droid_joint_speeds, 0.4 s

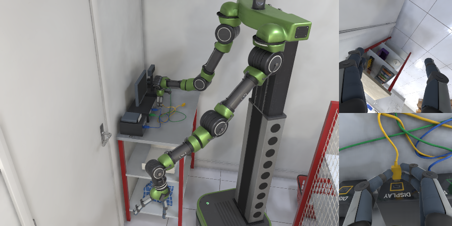R joints 42 16 67 -40 -74 -98, 407 -602 913, 1 0 -100, 43 91 0, 14, tips 0 -13 143, 12 18 146, -12 17 146. L joints 18 42 32 -12 -84 -12, 688 442 951, 45 16 -88, -89 4 -45, 126, tips 0 75 145, 12 -74 147, -12 -74 147. Torso joints 824. Base. Camera 838 1429 2116, -20 -83 -53, -97 24 0

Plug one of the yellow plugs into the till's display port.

[0.02, 0.06, -0.08, 0.04, 0.02, -0.04, 1.00, 0.000, 0.000, 0.000, 0.000, 0.000, 0.000, 0.000, 0.000, 0.000, 0.00, 0.00, 0.00, 0.00, 0.00, 0.00, 0.00, 0.000, 0.000, 0.000, 0.000, 0.000, 0.000, 0.000, 0.000, 0.000, 0.000, 0.000, 0.000, 0.000]
